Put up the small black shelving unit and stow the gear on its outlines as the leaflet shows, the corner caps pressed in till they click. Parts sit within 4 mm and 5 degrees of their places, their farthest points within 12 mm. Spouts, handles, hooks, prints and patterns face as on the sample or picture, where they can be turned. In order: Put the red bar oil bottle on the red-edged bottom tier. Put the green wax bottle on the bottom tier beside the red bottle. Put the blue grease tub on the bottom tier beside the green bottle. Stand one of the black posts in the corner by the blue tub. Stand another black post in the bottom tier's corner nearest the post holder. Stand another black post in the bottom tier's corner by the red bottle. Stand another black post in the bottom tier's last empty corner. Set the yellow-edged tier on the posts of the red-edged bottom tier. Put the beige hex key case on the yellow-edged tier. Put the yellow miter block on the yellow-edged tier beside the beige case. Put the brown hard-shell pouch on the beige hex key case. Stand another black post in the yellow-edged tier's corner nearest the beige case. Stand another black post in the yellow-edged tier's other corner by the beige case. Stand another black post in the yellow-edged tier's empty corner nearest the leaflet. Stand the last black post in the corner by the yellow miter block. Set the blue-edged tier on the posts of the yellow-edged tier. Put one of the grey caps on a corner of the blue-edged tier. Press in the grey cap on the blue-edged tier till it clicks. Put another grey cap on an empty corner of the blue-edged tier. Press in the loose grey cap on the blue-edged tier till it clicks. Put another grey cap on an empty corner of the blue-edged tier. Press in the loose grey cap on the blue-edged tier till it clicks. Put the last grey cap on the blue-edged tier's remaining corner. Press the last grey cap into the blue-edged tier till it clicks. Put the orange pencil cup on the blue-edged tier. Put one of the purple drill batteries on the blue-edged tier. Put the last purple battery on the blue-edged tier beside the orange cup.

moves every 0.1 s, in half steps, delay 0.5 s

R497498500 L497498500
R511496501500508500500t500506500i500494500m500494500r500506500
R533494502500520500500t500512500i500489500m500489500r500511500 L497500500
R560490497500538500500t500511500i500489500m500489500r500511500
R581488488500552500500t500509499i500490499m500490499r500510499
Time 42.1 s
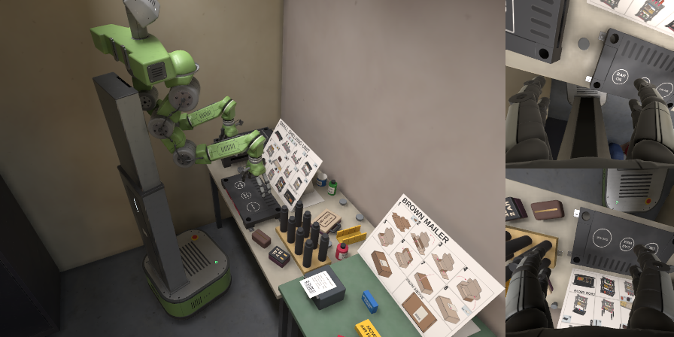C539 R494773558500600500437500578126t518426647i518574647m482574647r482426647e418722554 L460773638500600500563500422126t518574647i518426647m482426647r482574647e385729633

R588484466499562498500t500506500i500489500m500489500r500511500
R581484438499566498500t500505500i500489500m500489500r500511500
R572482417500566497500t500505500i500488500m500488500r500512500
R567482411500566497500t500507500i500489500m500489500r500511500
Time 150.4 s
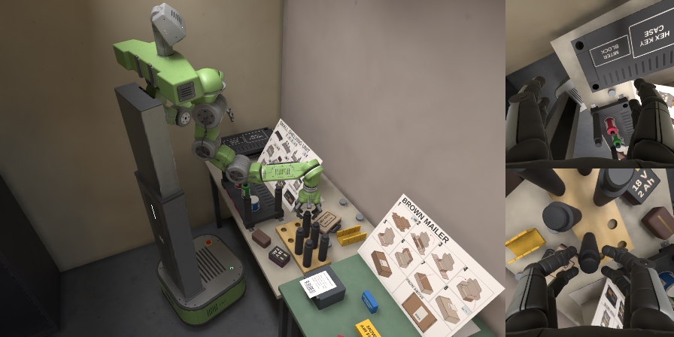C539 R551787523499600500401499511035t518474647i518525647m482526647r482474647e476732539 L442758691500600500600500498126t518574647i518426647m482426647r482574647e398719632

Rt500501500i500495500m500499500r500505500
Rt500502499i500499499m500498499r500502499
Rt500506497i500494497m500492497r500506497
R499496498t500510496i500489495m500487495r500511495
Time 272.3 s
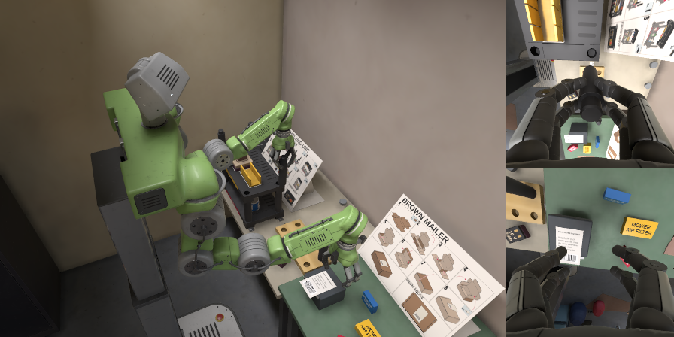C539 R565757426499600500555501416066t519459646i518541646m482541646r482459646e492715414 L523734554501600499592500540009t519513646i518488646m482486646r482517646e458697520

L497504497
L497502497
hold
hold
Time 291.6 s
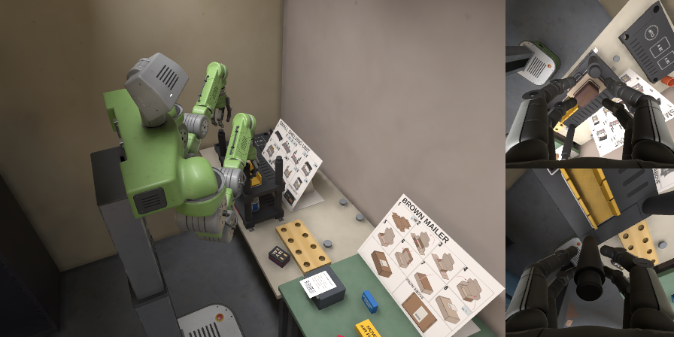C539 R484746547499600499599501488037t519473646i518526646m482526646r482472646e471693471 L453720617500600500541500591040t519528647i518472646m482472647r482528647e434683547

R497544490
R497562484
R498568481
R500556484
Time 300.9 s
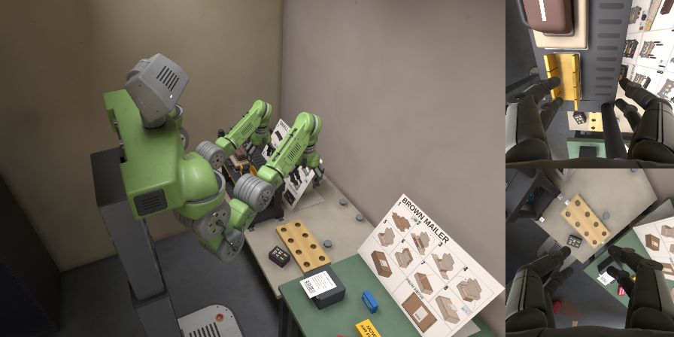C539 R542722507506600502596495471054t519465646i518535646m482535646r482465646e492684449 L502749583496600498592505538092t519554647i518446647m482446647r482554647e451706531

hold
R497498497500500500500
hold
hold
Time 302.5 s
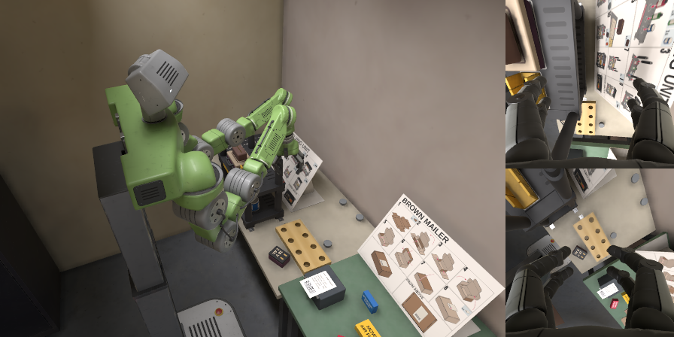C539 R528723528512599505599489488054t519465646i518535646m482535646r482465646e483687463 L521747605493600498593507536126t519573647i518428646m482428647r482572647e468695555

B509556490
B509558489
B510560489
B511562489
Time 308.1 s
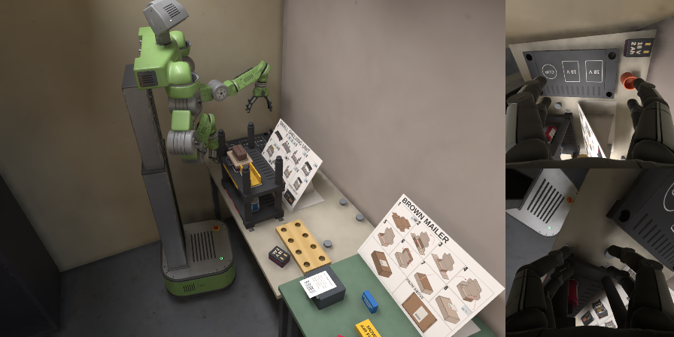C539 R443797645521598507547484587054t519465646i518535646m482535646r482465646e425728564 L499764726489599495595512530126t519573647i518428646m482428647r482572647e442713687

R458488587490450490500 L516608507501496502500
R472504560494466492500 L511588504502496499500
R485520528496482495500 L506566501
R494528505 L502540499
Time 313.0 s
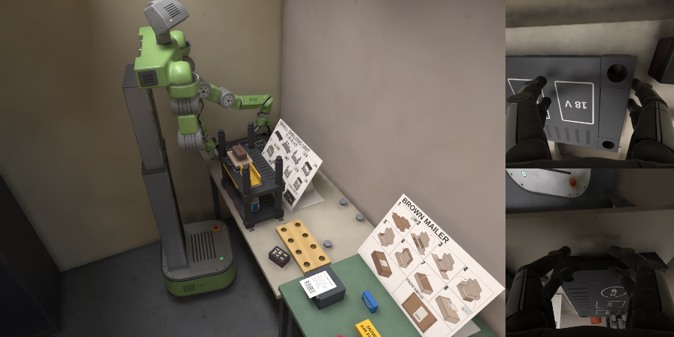C539 R431816674528595511463500593054t519465646i518535646m482538647r482465646e421733593 L502815728485599494592516536124t518568648i518428646m482428647r482569648e450726691

R478488477 L478498489r500516496
R487492485m500499500 L480498491
L482498491r500506497
L491496495
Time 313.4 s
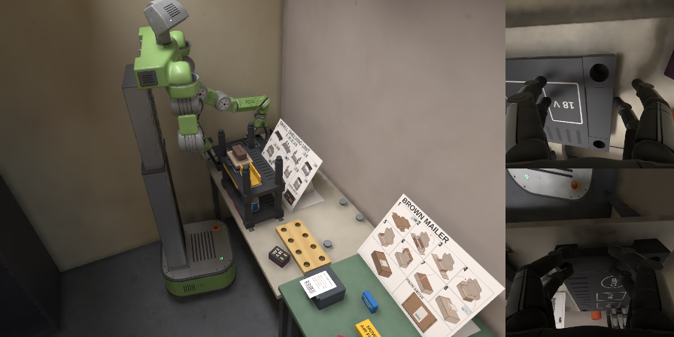C539 R427813669529595513462499592054t519465646i518535646m482538647r482465646e421733588 L496816725484599494592517535126t518571647i518428646m482428647r482549652e445730688

R499500498 L502496499
hold
hold
hold
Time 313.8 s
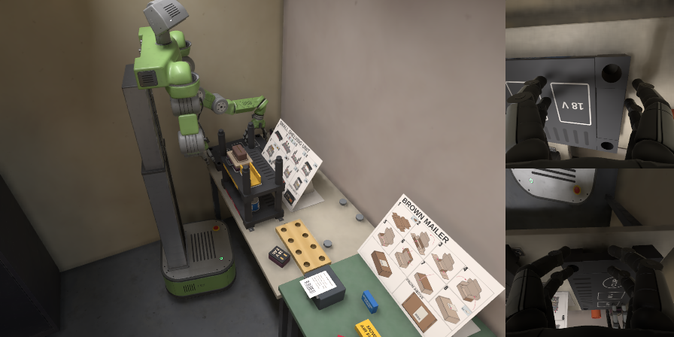C539 R423810665529595513460499592054t519465646i518535646m482536646r482465646e420733583 L492816723484598494592517535126t518572647i518428646m482428647r482569648e440732686

hold
L499478498
L500456500500502500500
R499496498 L505440503499514498500
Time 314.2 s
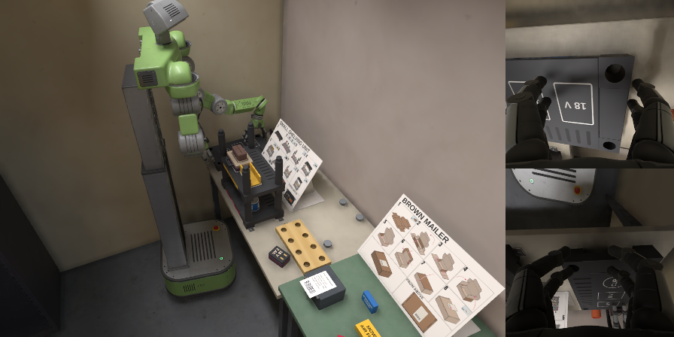C539 R423810665529595513460499592054t519465646i518535646m482536646r482465646e420733584 L491815723484598494592518535126t518572647i518428646m482428647r482572646e440732685

R497494497 L509438508496530495500t500497500i500503500m500503500r500496500
R499492496500498500500 L519450513495546494500t501491500i500509500m500508500r500491500
R499492496 L522468518494556492500t500488500i500512500m500512500r500487500
R500488497 L527480520495562491500t500490500i500512500m500511500r500488500
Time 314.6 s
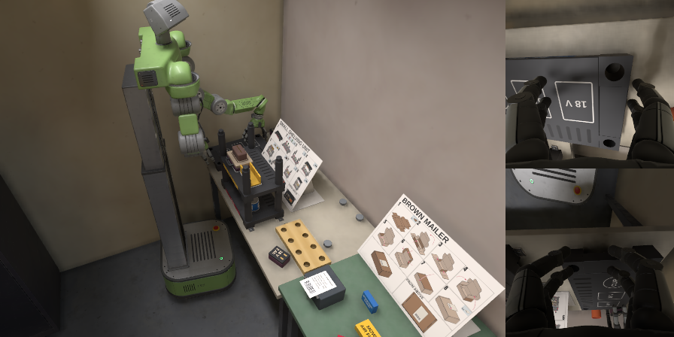C539 R423810665529595513460499592054t519465646i518535646m482536646r482465646e420733584 L491813723484598494592517535126t518572647i518428646m482428647r482572646e439732685

R499488498500498500500 L527484520495562488500t500493500i500511500m500511500r500488500
R499486496 L527488517498562488500t500496500i500512500m500511500r500487500
R499486493500498500500 L526492512498562488500t500496500i500512500m500511500r500488500
R496486493 L528498508498562488500t500494500i500512500m500511500r500488500
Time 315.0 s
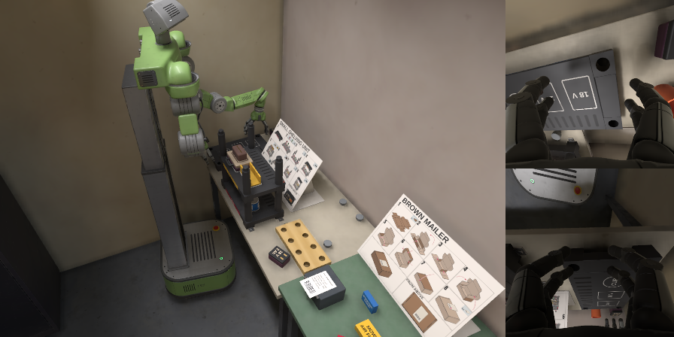C539 R422809665528595513459499591054t519465646i518535646m482536646r482465646e421733583 L494802725486599495598515511115t518565647i518434647m482434647r482565647e439730685

R498486494500498500500 L529500507500562490500t500492500i500512500m500511500r500488500
R499490496 L528504505501562492500t500491500i500510500m500511500r500495500
R499494496 L529506504501562492500t500491500i500505500m500505500r500495500
R499498496 L529512504501560494500t500491500i500503500m500505500
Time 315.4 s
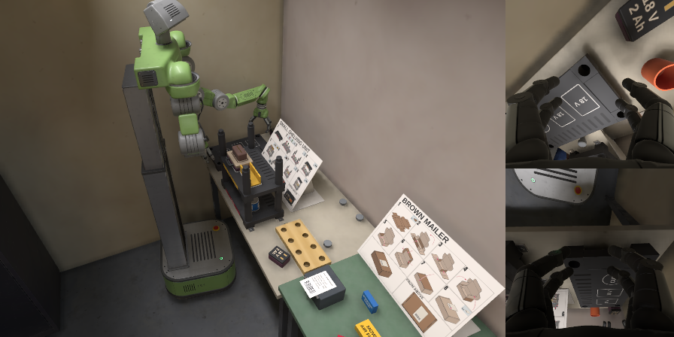C539 R423807665528595514459499591054t519465646i518535646m482536646r482465646e421732582 L500800730491600497594507468090t518556647i518449647m482448647r482549646e442727688

R499504496 L528516505502556493500t500491500
R499518496 L517526502502540496500t500494499i500513498m500514498r500487498
R497530497 L507532499500520497500t500499500i500501500m500501500r500499500
R497530497 L502528499502506499500t500499500
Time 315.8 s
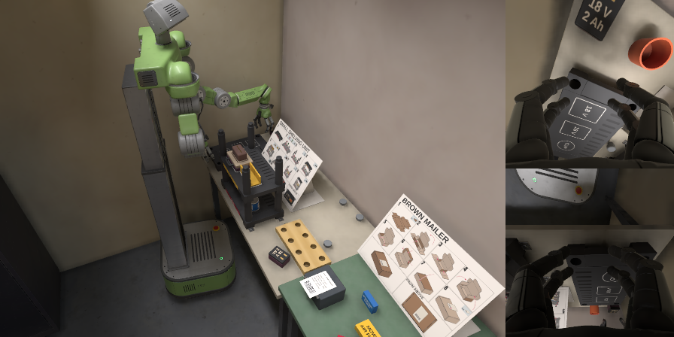C539 R422805664528595514457499590054t519465646i518535646m482536646r482465646e421732581 L506801731497600499571502430068t518546647i518462647m482461647r482538646e445725689

R499520498 L499520498r500506501
R499510498 L499508498
hold
hold
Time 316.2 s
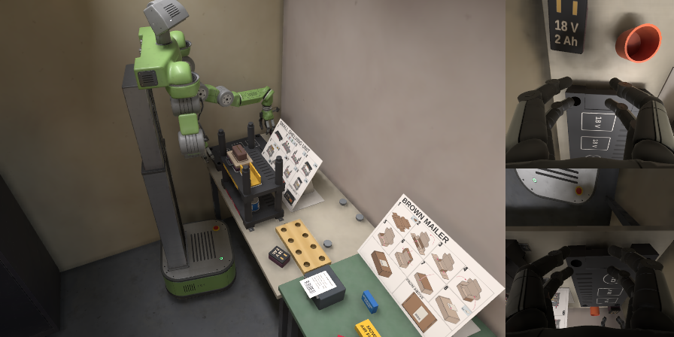C539 R422807663528595514458499591054t519465646i518535646m482536646r482465646e421732581 L511805732499600500544500410051t518536647i518469646m482470646r482530646e449723691

hold
R500520497 L499520496
R499540498499500498500 L499540496497502500500
R500550497 L499550496
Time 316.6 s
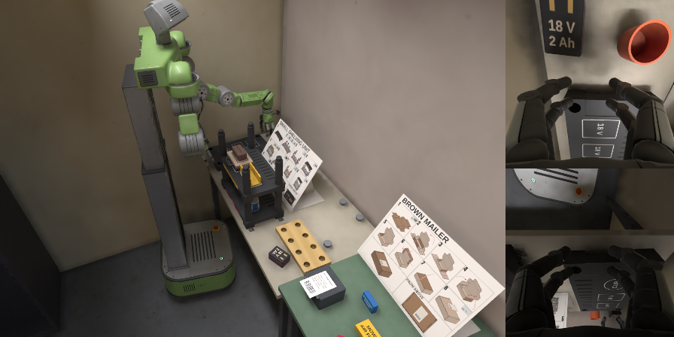C539 R422811663528595514458499591054t519465646i518535646m482536646r482465646e421733581 L512809732500600500543500410055t518536647i518465647m482465647r482535647e450723692

R500544500 L500542500
R506528501 L495526497
R508510504 L489506493
R511498504 L485498491
R511498501 L484498490
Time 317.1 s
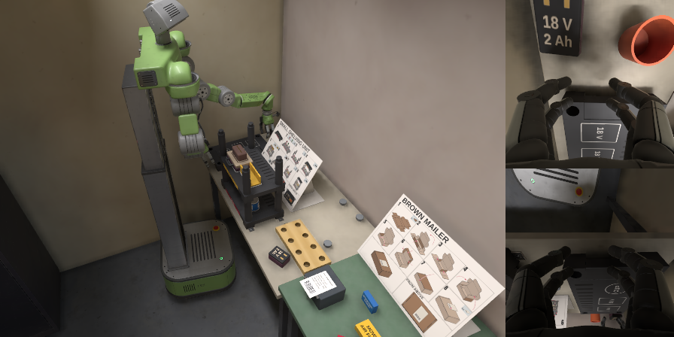C539 R422815663528595513458500591054t519465646i518535646m482536646r482465646e421734583 L512813732500600500542500409055t518536647i518465647m482465647r482535647e451723693

R511498504 L485498491
R514498507500500500500 L483500488
R514492507 L483496488m500501499
R511484504m500502501 L481492487r500502500
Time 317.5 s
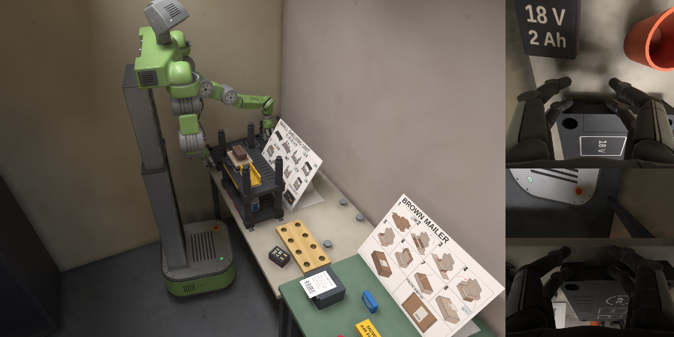C539 R424821664528595513458500591054t519465646i518535646m482536646r482465646e420735585 L511820732500600499542499409055t518536647i518465647m482465647r482535647e453723694

R509474505 L481486487m500502499r500503500
R508466509 L483482486
R506468511m500504501 L483486486m500503500
R508478509r500503500 L483494486r500504500
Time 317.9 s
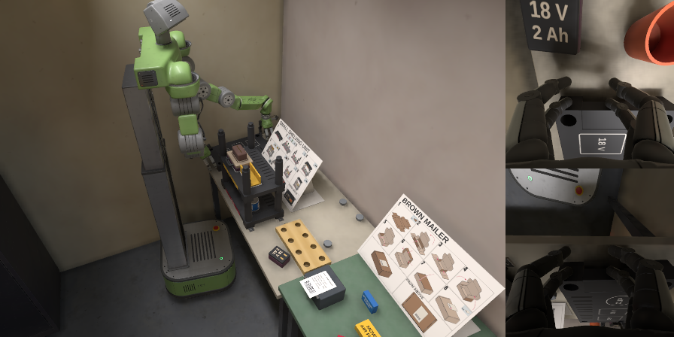C539 R425821664528595513457501590054t519465646i518535646m482534646r482463646e421735585 L510818732502600500542500409055t518536647i518465647m482463647r482534647e450725692

Rm500505501
Lm500504500r500505500
Rm500506501r500503500
Lm500504499
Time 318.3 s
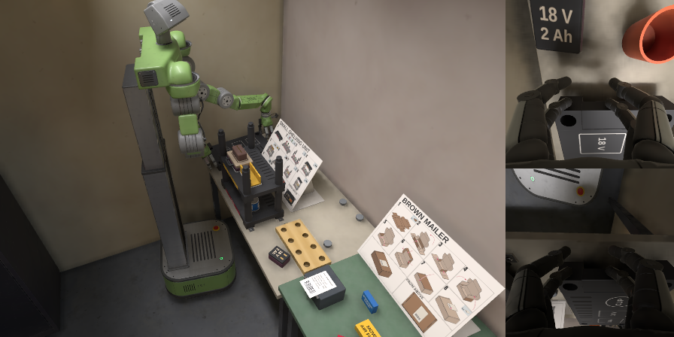C539 R425818664527596512456501590054t519465646i518535646m482533646r482463646e421735584 L510815732502600501543500410055t518536647i518465647m482463646r482534647e448726691

R511488507m500506501r500503500 L483504486498502504500r500505500
R524480498505494496500m500507501r500503500 L482498494498494504500
R543468486503486497500 L481488505497486503500
R566448474503478497500 L480468514497478503500
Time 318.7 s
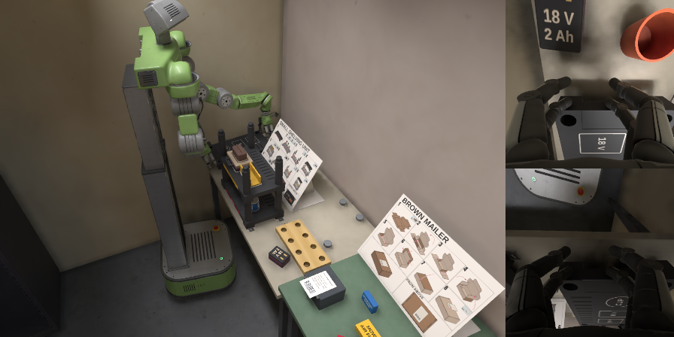C539 R425817664527596512456501590054t519465646i518535646m482533646r482463647e421734584 L510813732502600501543500410055t518536647i518465647m482463647r482534647e448726691

R581430469503474497500 L481448518497474503500
R584412472506474498500m500507501r500504500 L486430514495474504500m500504500
R577398480506478498500 L489418509497478505500r500505500
R569386490505484496500m500507500 L496406501498484504500
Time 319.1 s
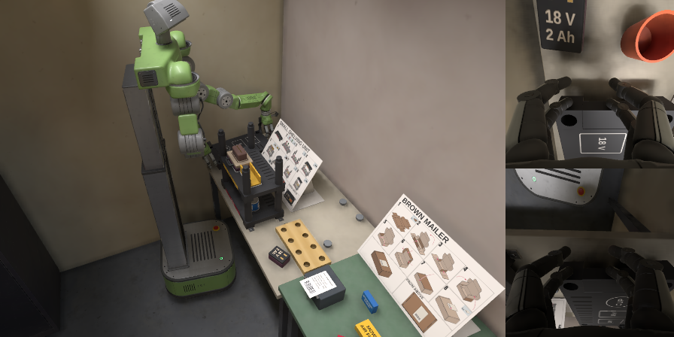C539 R426816663527596512455501589054t519465646i518535646m482534647r482464647e422734582 L510812733501600501545500411055t518536647i518465647m482464646r482535647e448726691

R561380496502490496500 L502400496497490503500
R552376504503494497500 L508396491495494504500
R545374507505496496500r500503499 L511392488495496504500
R539370509505500496500r500503499 L516390484
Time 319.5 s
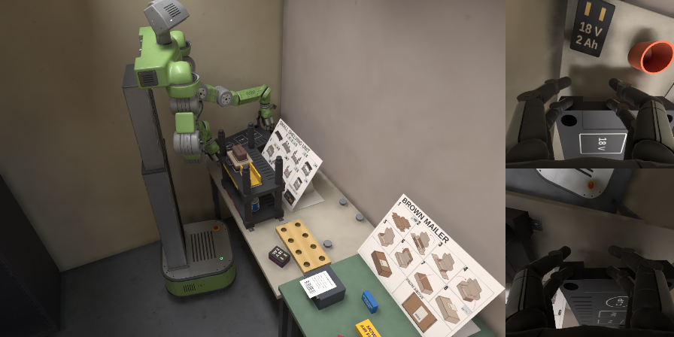C539 R439805655523596517439501579054t519465646i518535646m482535647r482464647e425733568 L509802739502600501560500420055t518536647i518465647m482464646r482535647e447723693

R533368512 L517388480
R527368514506506498500e510474541 L521386478495506504500
R523370515505508496500e512482549 L521386475495508504500m500504499r500505500e518454503
R518372516505508496500r500504499e514480558 L522388474496508501500
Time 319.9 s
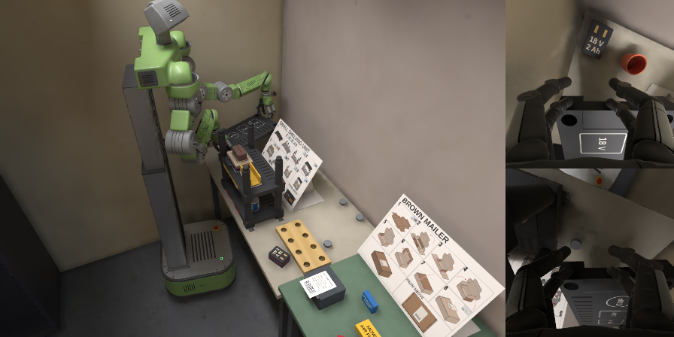C539 R450784651520596518431501573054t519465646i518535646m482536647r482465647e424727563 L511781741501600501568500427055t518536647i518465647m482465647r482535647e448717695

R517376517503510497500 L522396474496510501500
R514394517506510498500r500505499e513468554 L518410475497510503500
R511422514505508496500 L512438474495508504500
R510452510505506496500r500506500 L504466476
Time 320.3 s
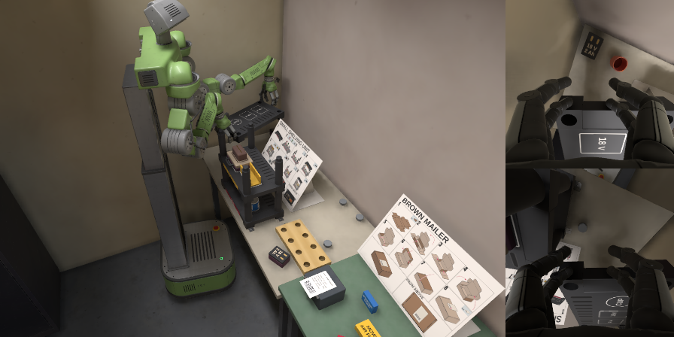C539 R455763651521596519431501572054t519465646i518535646m482535646r482464647e425721567 L515761742501600501569500428055t518536647i518465647m482464647r482535646e453705696

R509474508 L498488478496506501500r500506501
Lm500505499r500507501
Rm500508501r500507499
Rr500508499
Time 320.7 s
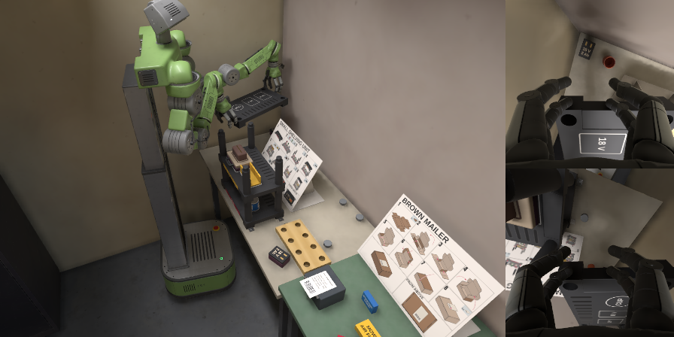C539 R458739652521596518434501575054t519465646i518535646m482535646r482463646e427715575 L521736740500600501566501425055t518536647i518465647m482464647r482535646e459693698

Lm500506499r500507500 B499499500
B498499501
Rm500508501r500508499 L492502478 B496498502
Lr500508500 B495498502
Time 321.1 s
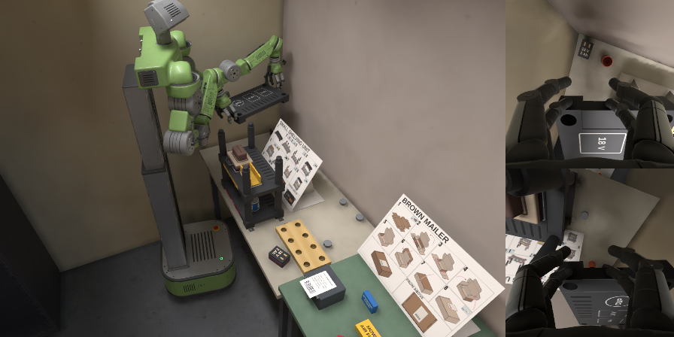C539 R458734652522596517435501576054t519465646i518535646m482535646r482463647e428713577 L523732740500600501565500424055t518536647i518465647m482464647r482535647e460689698

Rm500509502r500509499 B494497503
B493496503
B491495504
B490495504
Lm500507499 B490496504
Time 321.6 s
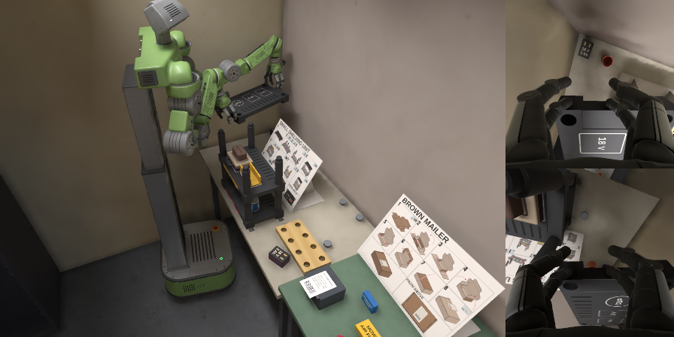C539 R457734652522596517435501576054t519465646i518535646m482535646r482463647e427713577 L522732739500600501565500424055t518536647i518465647m482464647r482535647e459689698

Rr500509499 B491495504
Rm500508501 Lr500509500 B491495504
B491495504
B491496504
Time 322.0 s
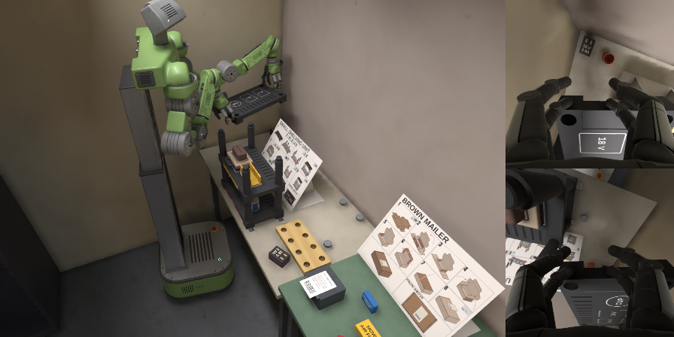C539 R454734650521596518434501575054t519465646i518535646m482536647r482464647e425713575 L518732738500600500565500424055t518536647i518465647m482464647r482535647e456689696

B492496503
B493497503
B495498502
Rr500509498 B496498502
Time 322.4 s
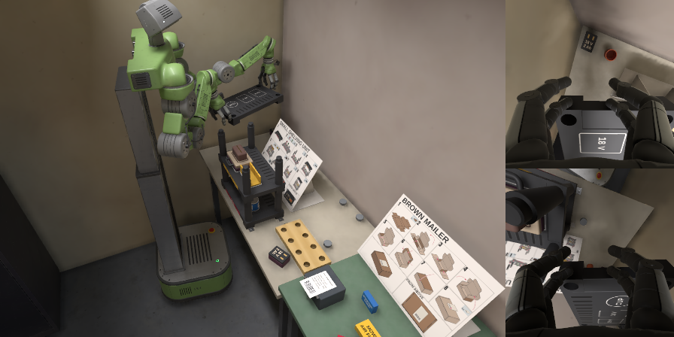C539 R450734648521596518433501574054t519465646i518535646m482536647r482464647e422713572 L513731737500600500566500425055t518536647i518465647m482464647r482535647e451689694

Rm500508500
hold
B499500501
Rm500507501 B498499501
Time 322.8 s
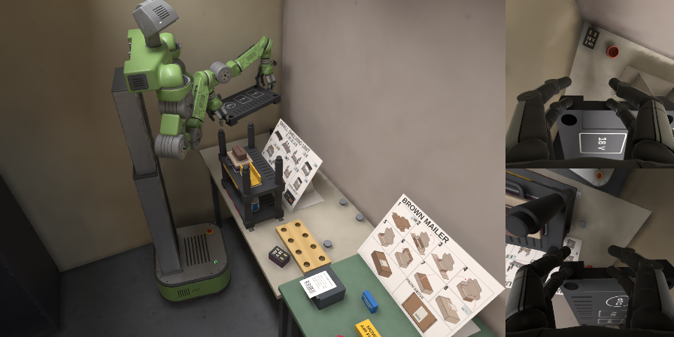C539 R447734646521596518432501574054t519465646i518535646m482536647r482464647e419713570 L509731736500600501567500426055t518536647i518465647m482464647r482535647e448689692

B496498502
B495497502
Rm500506501 B493496503
B492496503
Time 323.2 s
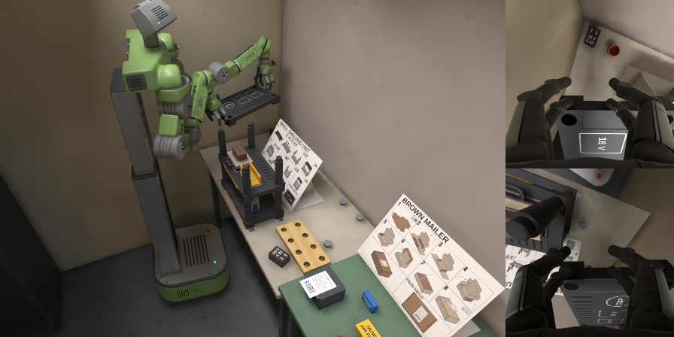C539 R446734646521596518432501574054t519465646i518535646m482536646r482464646e419713570 L508731736500600500567500426055t518536647i518465647m482464647r482535646e447689692

B491496504
B491496504
Rm500506501r500509499 B490495504
Lm500507499 B490495504
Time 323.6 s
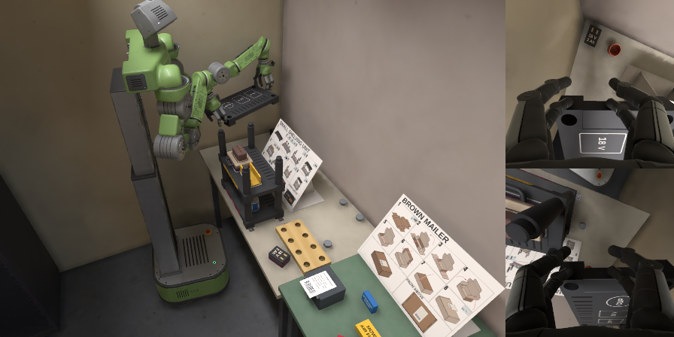C539 R445734645521596518432501573054t519465646i518535646m482536646r482465646e417713569 L506732735500600500568500426055t518536647i518465647m482464647r482535646e445689691

B491495504
Rm500506501 B491495504
Lr500508501 B492496504
Rm500505501 B492496504
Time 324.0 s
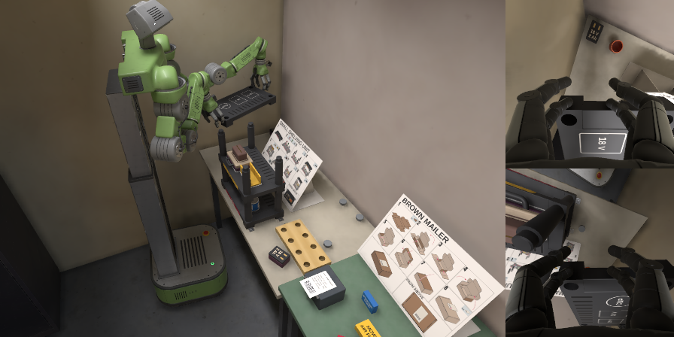C539 R441734643521596518431501573054t519465646i518535646m482536646r482464646e415713567 L502731734500600501568500427055t518536647i518465647m482464647r482535646e441689689

B494497503
B495497502
B497499501
Rm500506502 B498499501
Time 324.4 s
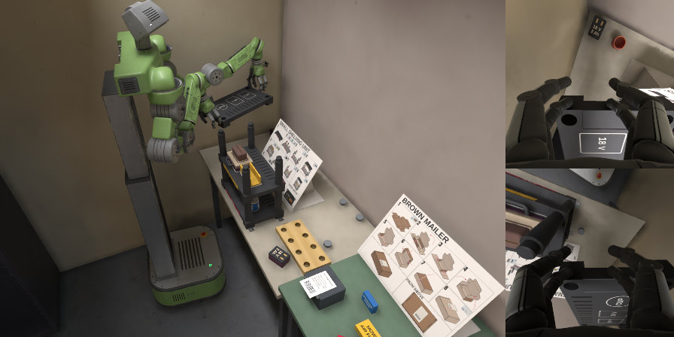C539 R437734641521596519430501572054t519465646i518535646m482536646r482464646e412713564 L497731732500600501569500428055t518536647i518465647m482465647r482536646e437689687

Lm500506499r500508500
Rr500510499 B498499501
Rm500506501 B497499501
B496498502
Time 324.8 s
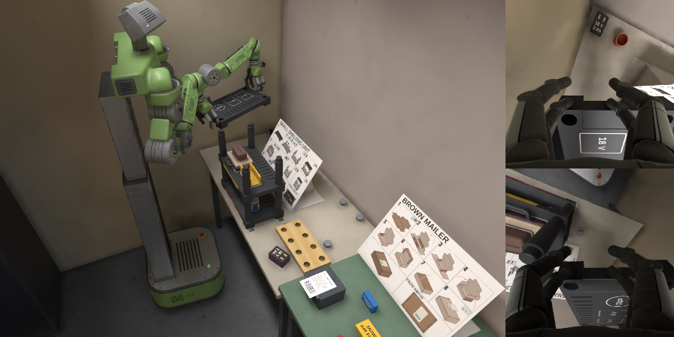C539 R435734639521596519430501571054t519465646i518535646m482536646r482464647e410713562 L493731731500600501570500428055t518536647i518465647m482465647r482536647e434689686

B495497502
R506488508 B493496503
Rr500511498 B492496503
B491496504
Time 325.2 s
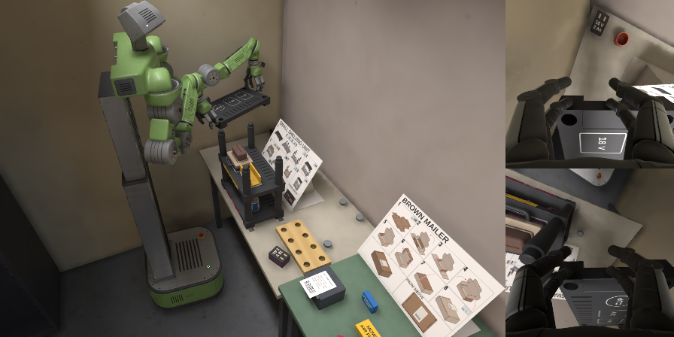C539 R434734639520596519429501571054t519465646i518535646m482535647r482464647e410713562 L493732731500600500570500429055t518536647i518465647m482465647r482536647e433689685

Rm500506500 B490496504
B490495504
Rm500506500 Lr500508500 B491495504
B491495504
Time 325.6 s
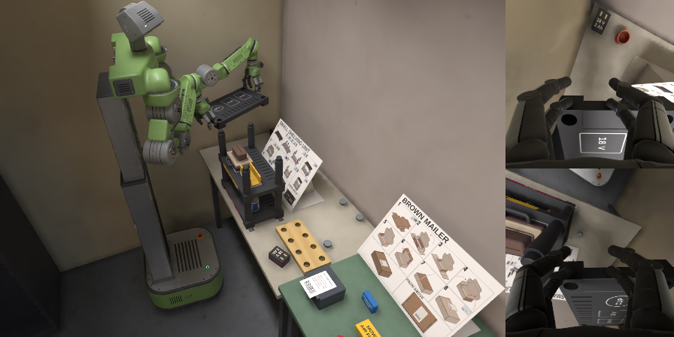C539 R432734638520596519429501570054t519465646i518535646m482535647r482464647e408713560 L490732730500600500570500429055t518536647i518465647m482465647r482536647e431689684

Rr500511498 B491496504
B492496504
B493496503
B494497503
